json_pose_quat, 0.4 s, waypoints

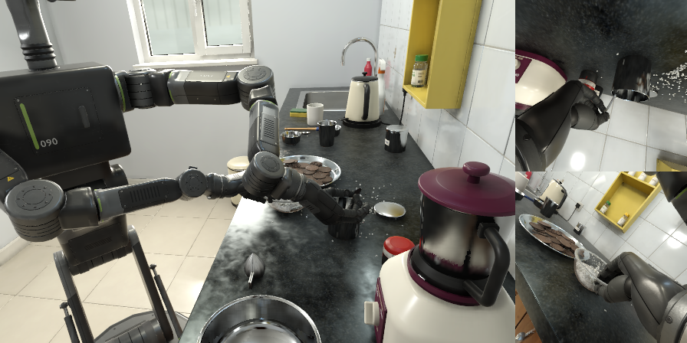R 323 404 960, 10 57 -82, 15 80 58, 0, tips 15 41 124, 20 54 125, 3 57 125, -12 63 121, -27 52 109. L 563 482 1034, 13 99 1, -62 8 78, 0, tips 18 -41 124, 19 -54 121, 3 -48 117, -12 -73 122, -28 -75 109. Camera 980 -40 1410, -76 50 -42, 57 82 -6
{"right": {"position": [0.323, 0.404, 0.960], "rotation": [0.028, 0.086, 0.949, 0.301], "gripper": 0.000, "thumb": [0.015, 0.041, 0.124], "index": [0.020, 0.054, 0.125], "middle": [0.003, 0.057, 0.125], "ring": [-0.012, 0.063, 0.121], "little": [-0.027, 0.052, 0.109]}, "left": {"position": [0.563, 0.482, 1.034], "rotation": [0.277, -0.187, 0.680, 0.653], "gripper": 0.000, "thumb": [0.018, -0.041, 0.124], "index": [0.019, -0.054, 0.121], "middle": [0.003, -0.048, 0.117], "ring": [-0.012, -0.073, 0.122], "little": [-0.028, -0.075, 0.109]}}

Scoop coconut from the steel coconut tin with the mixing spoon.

{"right": {"rotation": [0.028, 0.086, 0.949, 0.302], "thumb": [0.015, 0.057, 0.118], "index": [0.020, 0.039, 0.119], "middle": [0.004, 0.055, 0.124], "ring": [-0.012, 0.062, 0.121], "little": [-0.028, 0.053, 0.109]}, "left": {"position": [0.564, 0.481, 1.021], "rotation": [0.232, -0.133, 0.677, 0.685], "thumb": [0.018, -0.064, 0.114], "index": [0.020, -0.043, 0.116], "middle": [0.005, -0.042, 0.113], "little": [-0.028, -0.076, 0.109]}}
